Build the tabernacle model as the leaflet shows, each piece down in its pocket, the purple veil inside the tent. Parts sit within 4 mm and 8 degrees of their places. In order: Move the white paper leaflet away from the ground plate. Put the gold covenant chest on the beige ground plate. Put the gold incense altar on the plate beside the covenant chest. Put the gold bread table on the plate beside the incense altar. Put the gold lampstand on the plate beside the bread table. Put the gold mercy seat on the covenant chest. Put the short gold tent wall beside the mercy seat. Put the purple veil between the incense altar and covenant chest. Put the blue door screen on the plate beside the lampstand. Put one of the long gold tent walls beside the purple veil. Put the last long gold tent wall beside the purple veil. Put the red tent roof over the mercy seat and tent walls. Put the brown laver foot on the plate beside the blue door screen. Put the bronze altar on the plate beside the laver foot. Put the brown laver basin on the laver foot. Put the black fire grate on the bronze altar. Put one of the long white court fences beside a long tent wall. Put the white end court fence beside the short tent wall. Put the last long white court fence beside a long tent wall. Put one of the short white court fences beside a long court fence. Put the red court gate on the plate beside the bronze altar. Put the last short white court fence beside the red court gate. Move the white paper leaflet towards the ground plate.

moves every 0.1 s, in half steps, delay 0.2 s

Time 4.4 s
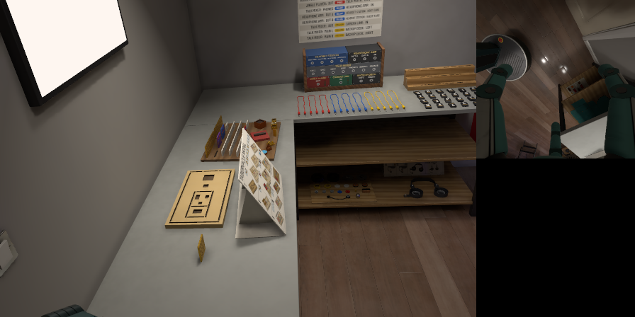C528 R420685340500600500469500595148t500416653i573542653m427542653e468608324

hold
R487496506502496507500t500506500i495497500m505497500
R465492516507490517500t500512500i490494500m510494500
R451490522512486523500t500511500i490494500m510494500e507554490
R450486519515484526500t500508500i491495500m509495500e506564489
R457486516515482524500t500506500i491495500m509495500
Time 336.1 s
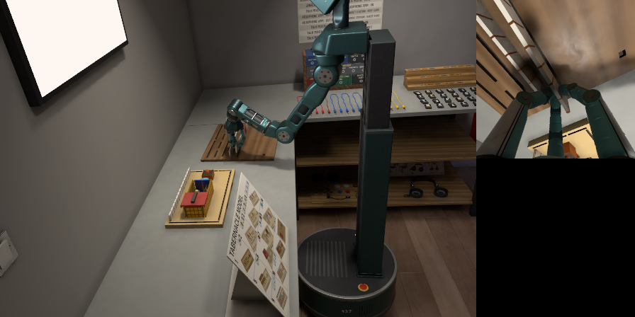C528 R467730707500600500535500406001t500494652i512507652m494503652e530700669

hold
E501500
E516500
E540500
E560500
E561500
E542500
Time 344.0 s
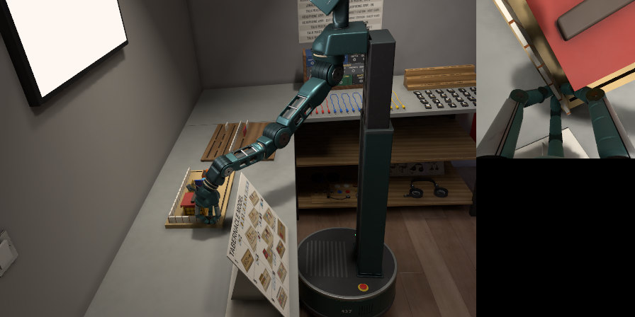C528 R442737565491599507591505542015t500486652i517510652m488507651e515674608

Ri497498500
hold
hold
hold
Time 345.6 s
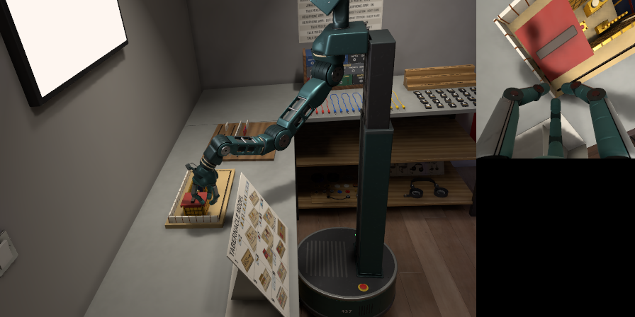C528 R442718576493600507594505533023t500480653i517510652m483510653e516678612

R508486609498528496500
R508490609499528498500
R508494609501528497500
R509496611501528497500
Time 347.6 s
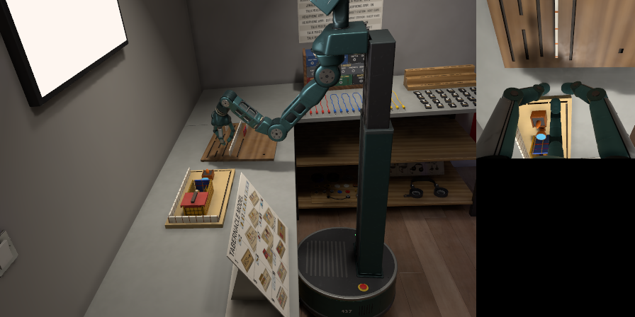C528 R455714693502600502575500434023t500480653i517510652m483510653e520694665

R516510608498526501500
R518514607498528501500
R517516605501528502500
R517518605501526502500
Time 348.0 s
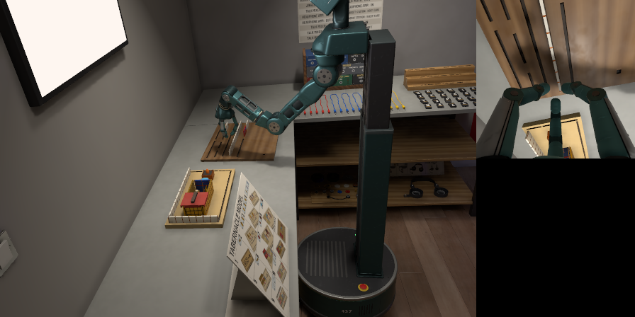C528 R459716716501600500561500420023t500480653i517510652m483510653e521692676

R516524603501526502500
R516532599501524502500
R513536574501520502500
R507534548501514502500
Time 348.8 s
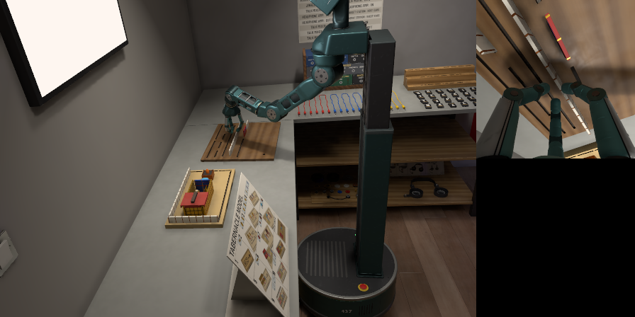C528 R464728748500600499536499407023t500480653i517510652m483510653e521683692

R500502500
hold
hold
hold
R502508499m499500500
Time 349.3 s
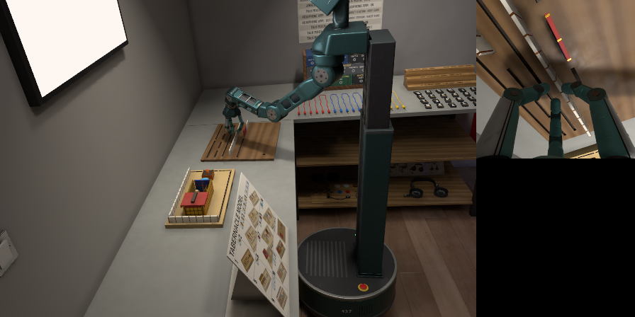C528 R464729749500600499536499407023t500480653i517510652m483510653e522683692

R502516499502502499500
R502524499
R499526498
R500524500
R500518500
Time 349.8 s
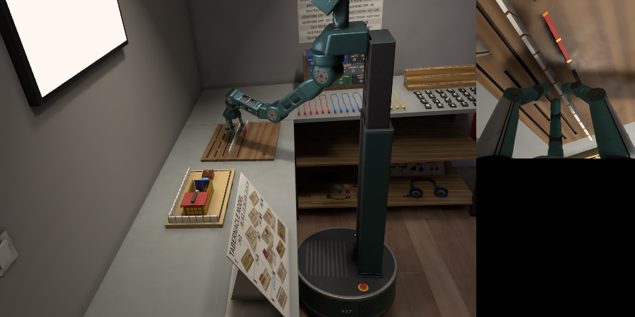C528 R464732748500600500535500406023t500480653i517510652m483510653e522684692

R500512500
R500508500
R500504500
hold
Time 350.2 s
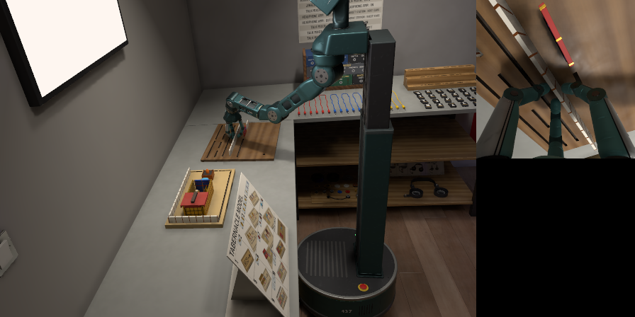C528 R464736748500600500535500406023t500480653i517510652m483510653e522685691

hold
Rt500504500i498499500m503499500
Rt500506500i496497500m504497500
Rt500506500m505497500
Rt500506500i495497500m505497500
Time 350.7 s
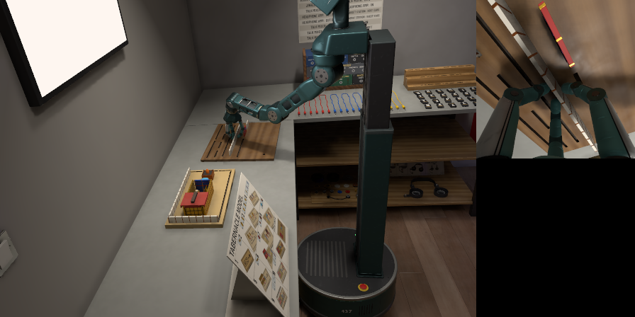C528 R464737748500600500535500406022t500481653i517510653m483510653e522685691

Rt500506500i495497500m505497500
Rt500506500i495497500m505497500
Rt500507499i500500499m505497499
Rt500505498i494497497m504498498
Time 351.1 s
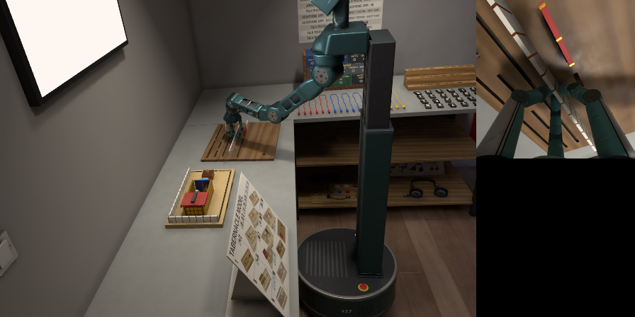C528 R464737748500600500535500406009t500488653i513507653m489506653e522685691

Rt500509494i487492492m510494493
Rt500513491i480488488m516491489
Rt500515491i478487486m517490488
Rt500514492
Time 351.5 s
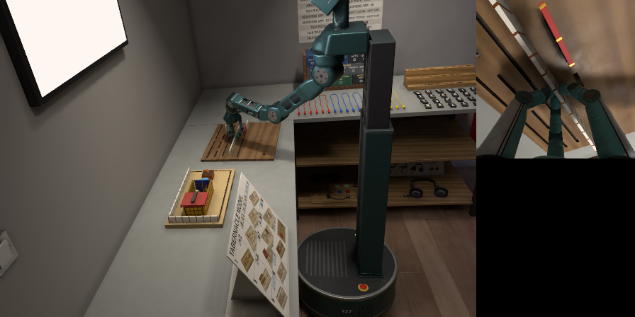C528 R464737748500600500535500406004t500492653i513507653m493504652e522685691

Ri479488487
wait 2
R500494500
R500486500
R500480500
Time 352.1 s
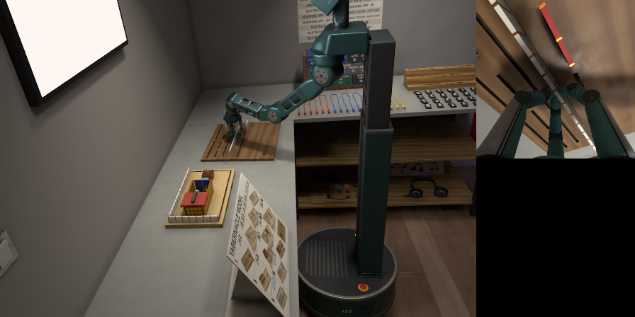C528 R464737748500600500535500406002t500493652i512507653m494504651e522685691

R500476500
R500476500
R500480500
R500486500
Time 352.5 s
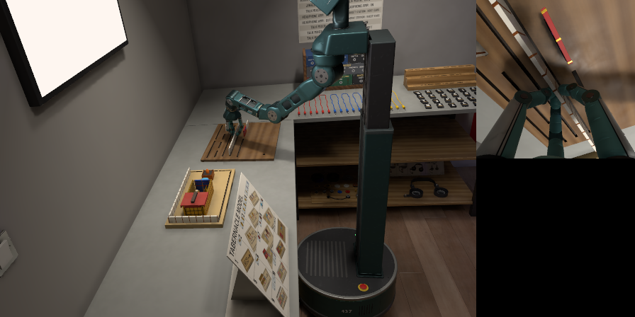C528 R464733748500600500535500406002t500493652i512507653m494504651e522684692

R500490500
hold
hold
hold
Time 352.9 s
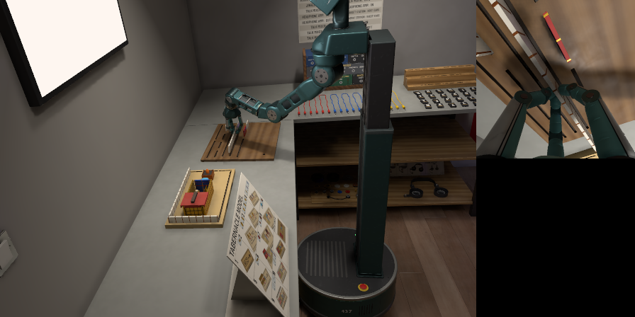C528 R464730748500600500535500406002t500493652i512507653m494504651e522684692

R501488497
R499478494
R497470479
R495464462499498498500
R492464433
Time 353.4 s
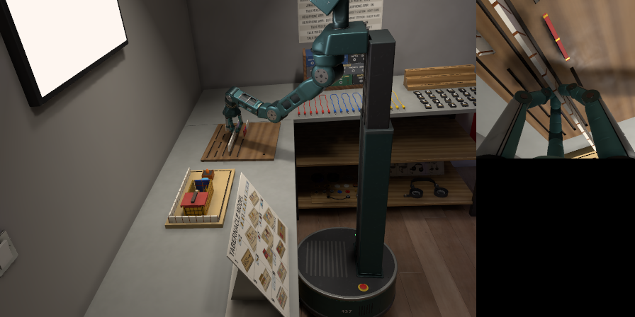C528 R464728748500600500535500406002t500493652i512507653m494504651e522684692

R490468409500498496500
R490478396
R490482396498498496500
R490488396498498496500
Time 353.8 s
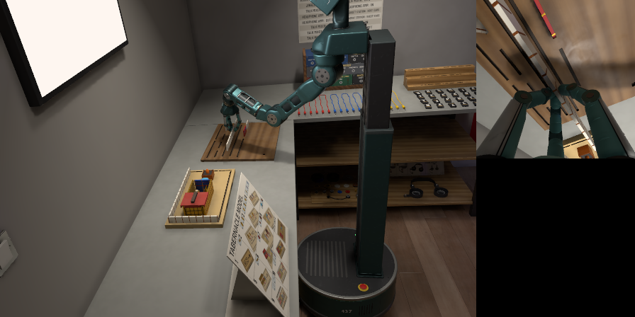C528 R463721735501600500536500407002t500493652i512507653m494504651e520687685

R490492396498498496500
R489496394498500496500
R489496394498500496500
R489496394498498496500
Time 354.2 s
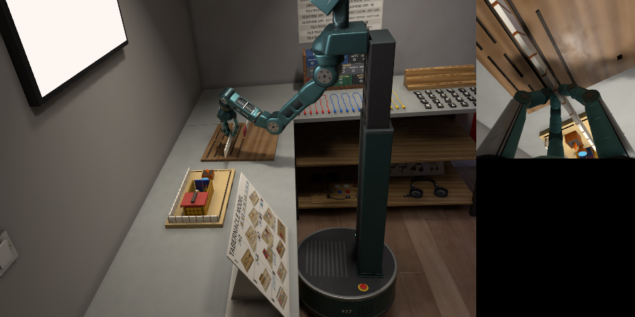C528 R461718712503600500537499407002t500493652i512507653m494504651e519691674

R492498395498498496500
R492500395
R492500395499498498500
R492502395499498498500
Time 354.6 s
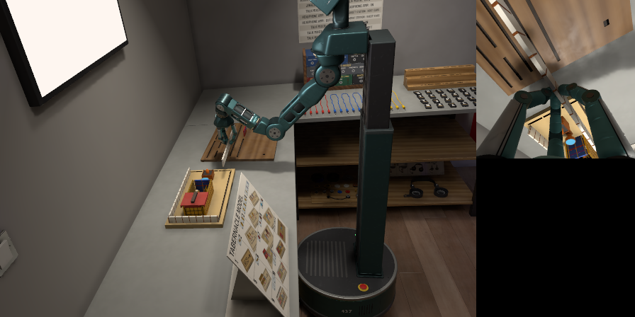C528 R458717689505600500538498407002t500493652i512507653m494504651e518693662

R492504395498498496500
R494504394
R495504396
R493506397
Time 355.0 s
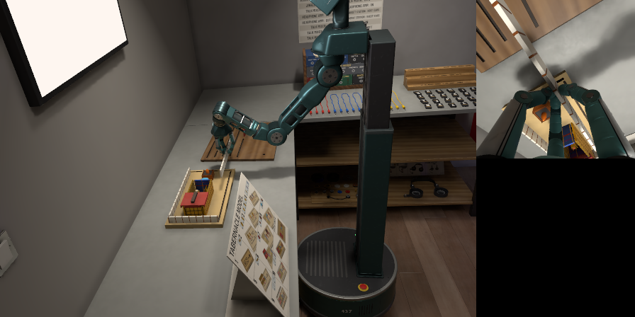C528 R457718666507600500539497408002t500493652i512507653m494504651e517693651

R493510397497498499500
R494514394
R495516396
R494522399500500500500
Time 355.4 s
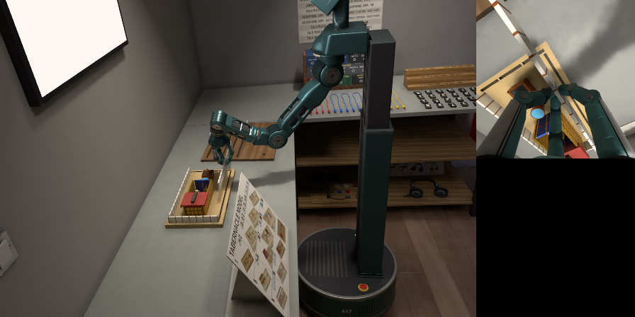C528 R455719643507600499540496408002t500493652i512507653m494504651e516691640

R496530404
R496534427
R498532454
R500524478
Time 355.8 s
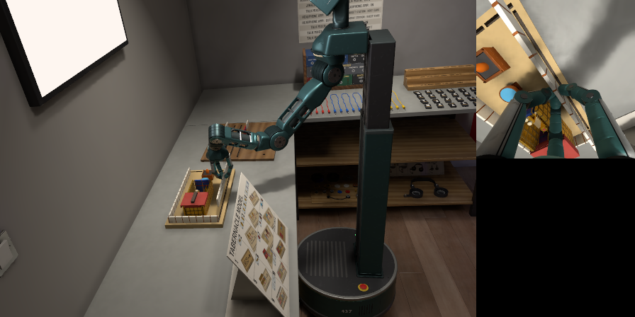C528 R454725621508600500540496408002t500493652i512507653m494504651e515687628

R498516492
R499510498
hold
hold
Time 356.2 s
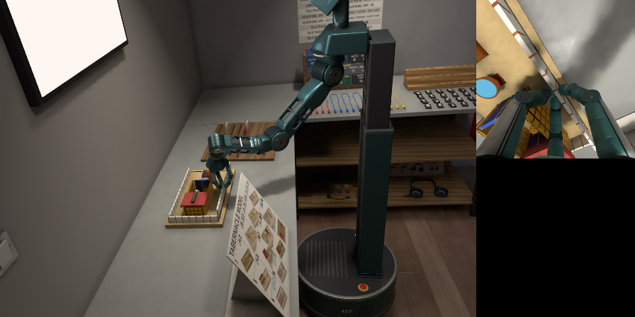C528 R454730615508600499540496408002t500493652i512507653m494504651e515686625

hold
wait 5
R501502502
R501506502
R501508502499498498500
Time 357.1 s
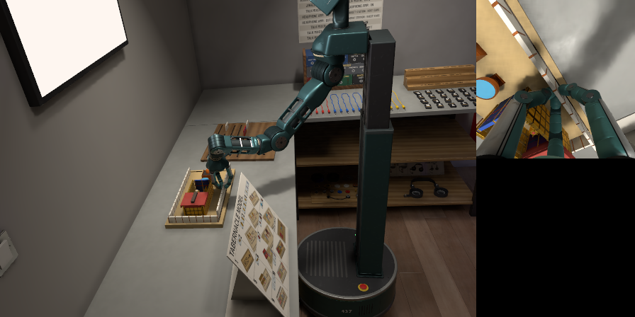C528 R454731615508600499540496408002t500493652i512507653m494504651e515686625

R500508500
R500508500500500500500
R500508500
R500510500
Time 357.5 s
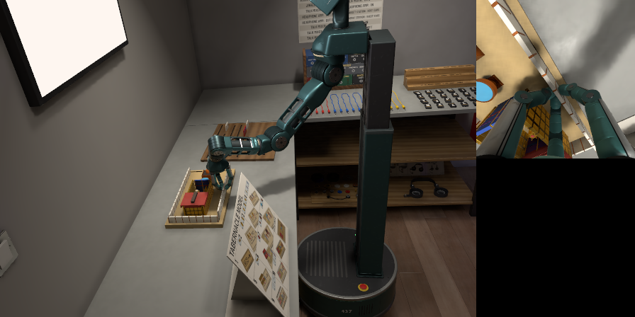C528 R454733615509600499541495409002t500493652i512507653m494504651e515686626

R500510500
R500508500
R500508500
R500508500
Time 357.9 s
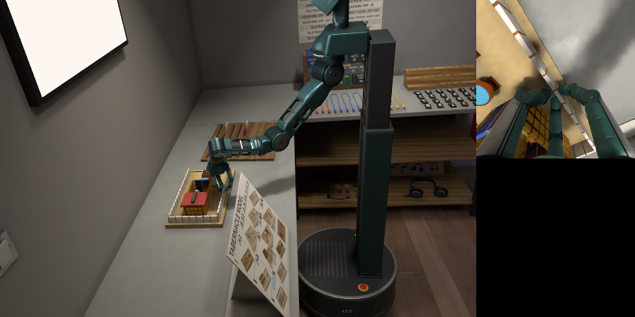C528 R454735615508600499540496409002t500493652i512507653m494504651e516686626

hold
hold
R500500500
hold
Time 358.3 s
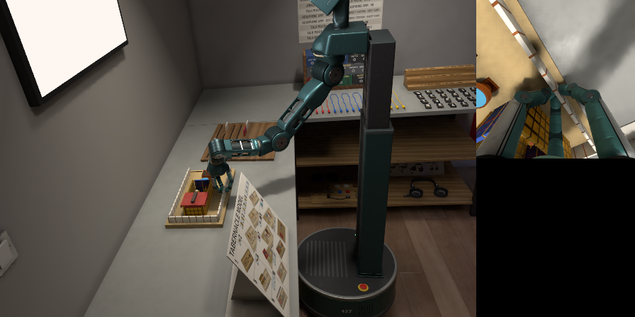C528 R454736615508600499540496409002t500493652i512507653m494504651e516686626

hold
hold
hold
hold
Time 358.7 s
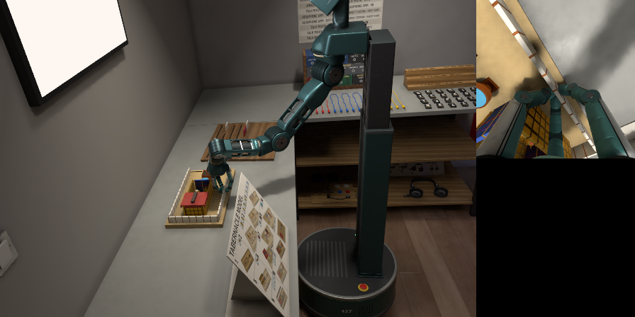C528 R454736615508600499540496409002t500493652i512507653m494504651e516686626

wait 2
Rt500512492i480488487m514492489
Rt500505495i486492491m508496493
Rt500494499i497499497m496502499
Rt500487501i505503500m489507502
Rt500487502i505503500m488507503
Rt500491502i505503501m489506503
Rt500497500m496502501
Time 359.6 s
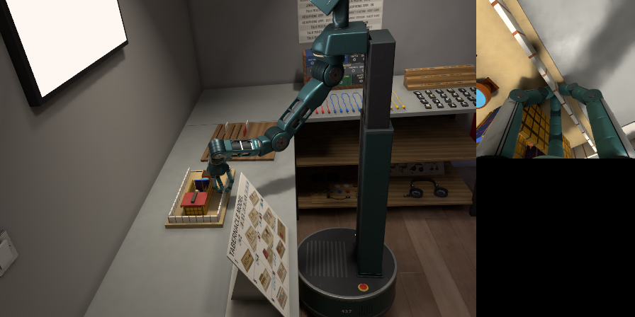C528 R454736615508600499540496409010t500487651i513508652m490506650e516686626

Rt500501500i501500500m500500501
Rm502499500
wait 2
R500494500
R501488502
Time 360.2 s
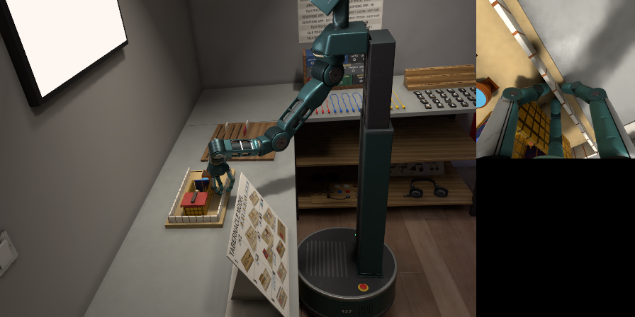C528 R454736615508600499540496409024t500480652i517510652m482510653e516686626

R503480501
R503476501
R500466500
R498458501500502500500
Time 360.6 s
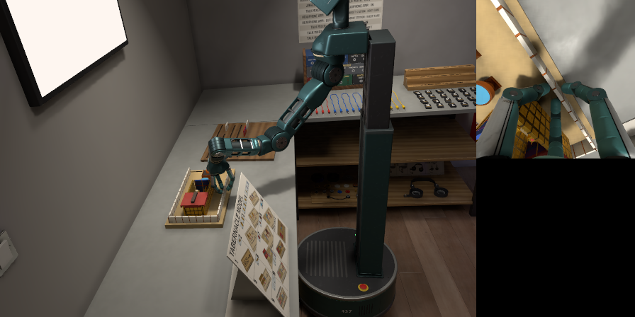C528 R454734615508600499540496409023t500480652i517510652m482510653e516686626

R492452511500510500500
R484452523503518501500
R464458541503530507500
R447470561504540513500
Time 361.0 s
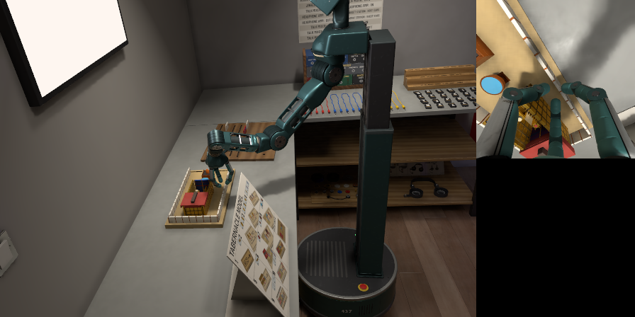C528 R453725616508600499538496407023t500480652i517510652m482510653e514684626

R441484581505550515500
R445496593503558516500
R452504599502562517500
R458510602499564516500
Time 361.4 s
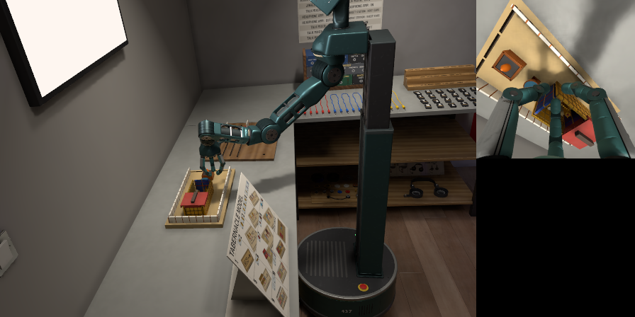C528 R443718628500600501510501400023t500480652i517510652m482510653e506677630

R465514603495568518500
R472514604493570519500
R481514604493570517500
R489512603492570515500
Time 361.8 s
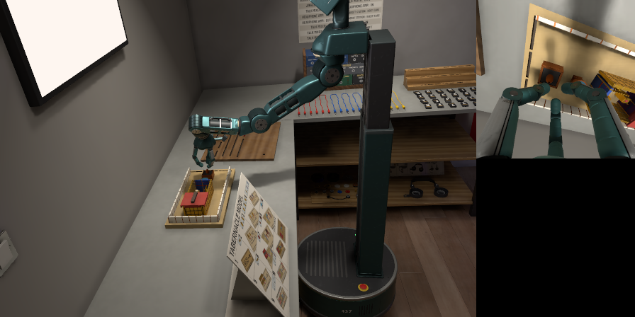C528 R434720650488599502462498408023t500480652i517510652m482510653e499669641

R497510601492572515500
R505508598491572513500
R512506594490572511500
R518506593491572509500
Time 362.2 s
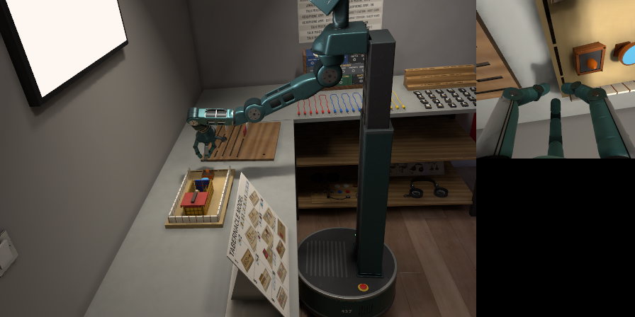C528 R431723673478597506421486440023t500480652i517510652m482510653e495663655

R523504593491572509500
R527500593491570509500
R531500592489570510500
R533498591489572510500
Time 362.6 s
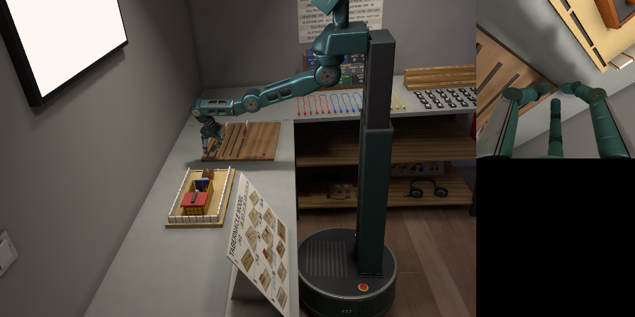C528 R434724693475596512403476491023t500480652i517510652m482510653e495657670

R537498591488572508500
R541496589487572506500
R547494584487572506500
R552494581487572504500
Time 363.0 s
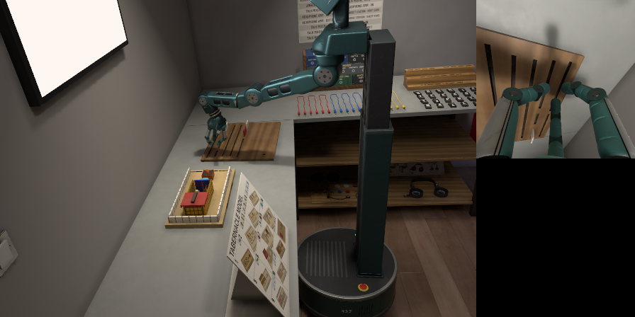C528 R441724713477596517414472543023t500480652i517510652m482510653e499656685

R559494576485570501500
R560490573482570500500
R558492570483568502500
R553494568487566504500
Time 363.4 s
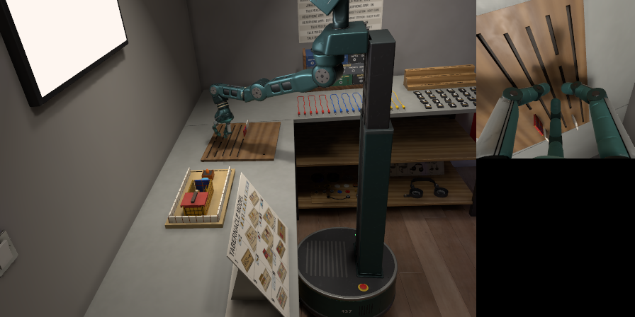C528 R453723731484597518450476584023t500480652i517510652m482510653e507656698

R544496568490568507500
R535496572494570512500
R533496573495570513500
R533496573495570513500
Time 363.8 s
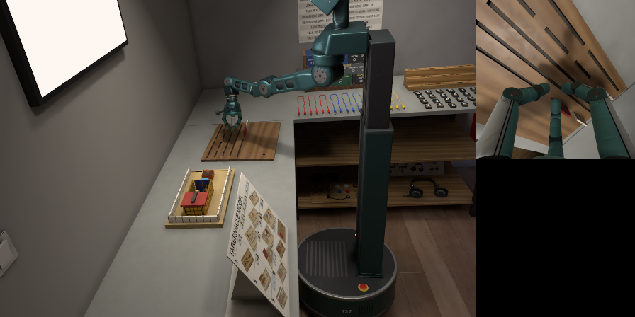C528 R464721746489598514499486599023t500480652i517510652m482510653e517657709

R531498569495572513500
R530498568495572513500
R530500563494572514500
R529500561494572514500
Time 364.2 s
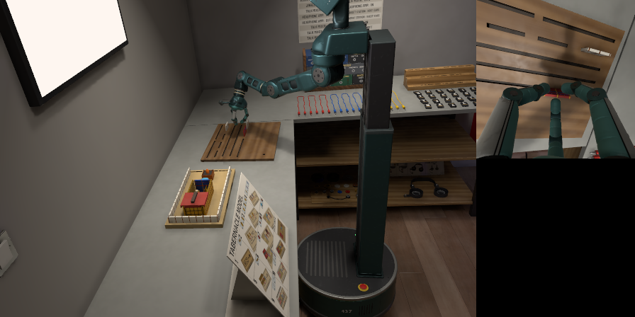C528 R471721762488598516551492585023t500480652i517510652m482510653e527663715

R530504557494572512500
R528506553494570512500
R525512548495570513500
R524518546494570512500
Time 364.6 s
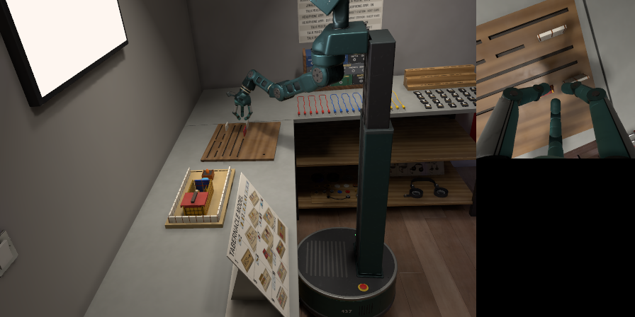C528 R478721775488598518589503546023t500480652i517510652m482510653e534668717

R519524535495560509500
R512526525497546508500
R507526514500528504500
R503522507501514502500
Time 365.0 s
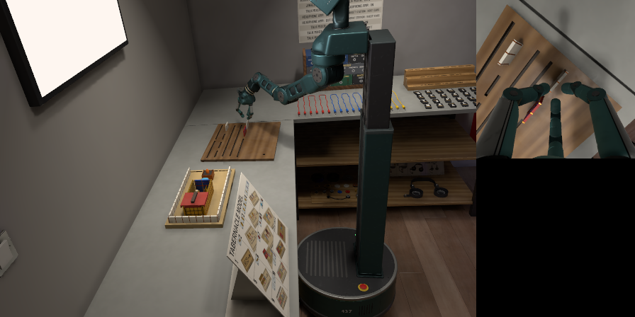C528 R483724785489598519599512498023t500480652i517510652m482510653e538673716

R501514502
R500506500
hold
hold
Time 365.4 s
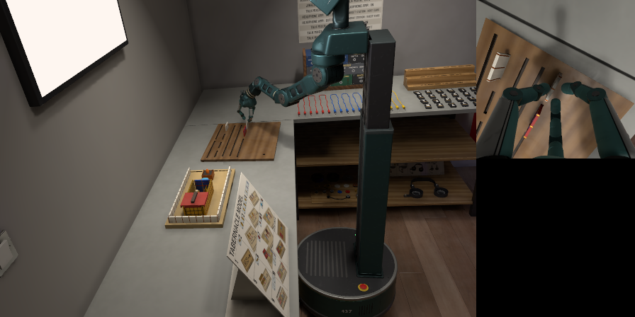C528 R484729787489597520598514484023t500480652i517510652m482510653e539675715

hold
R499508498t500499500i501501500m499500500
R499516498
R499524498
R499524498
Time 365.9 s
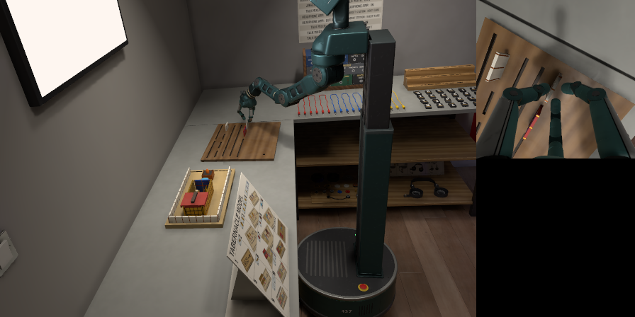C528 R484730787489597520598514484024t500480652i518510652m482510653e539675715

R500522500
R500518500
R500512500
R500508500
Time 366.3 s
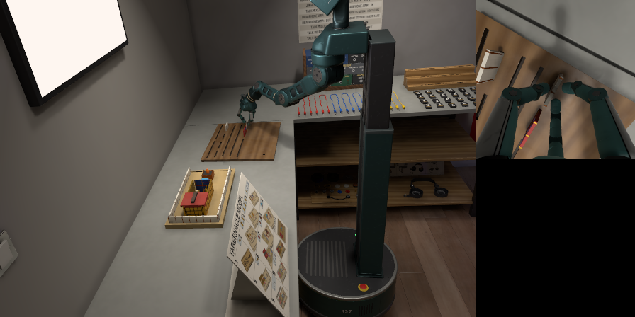C528 R484735787490597520598514484025t500479652i518511652m482510653e539675715

hold
R500500500
hold
hold
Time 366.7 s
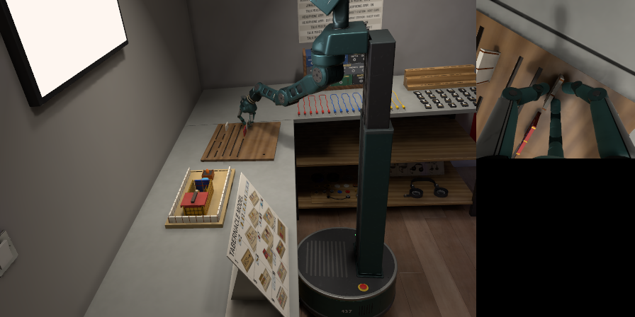C528 R483737787489597520598514484025t500479652i518511652m482510653e539674715

hold
Rt500503500i498499500m503498500
Rt500505500i496497500m505497500
Rm505497500
Rt500505500i495497500m505497499
Rt500505500i495497500m505497499
